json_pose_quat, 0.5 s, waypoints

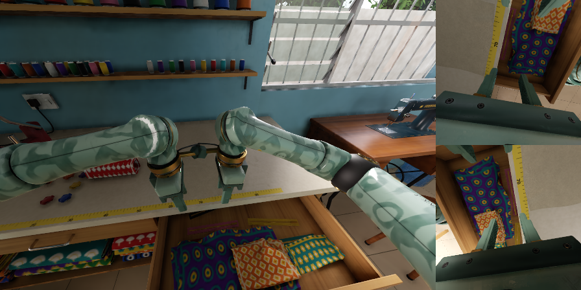R 478 -77 234, -1 12 -99, 100 0 0, 43. L 476 39 234, 0 -13 -99, -100 -1 0, 43. Base. Head -10 35. Camera 218 -15 587, 81 -14 -57, -17 -98 0
{"right": {"position": [0.478, -0.077, 0.234], "rotation": [0.044, -0.705, -0.707, -0.041], "gripper": 0.043}, "left": {"position": [0.476, 0.039, 0.234], "rotation": [0.046, 0.708, -0.703, 0.045], "gripper": 0.043}, "base": [0.000, 0.000, 0.000], "head": [-0.174, 0.612]}

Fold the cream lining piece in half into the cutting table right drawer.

{"right": {"position": [0.643, -0.066, 0.223], "rotation": [0.041, -0.705, -0.707, -0.044]}, "left": {"position": [0.641, 0.047, 0.223], "rotation": [0.043, 0.708, -0.703, 0.048]}, "head": [-0.176, 0.612]}
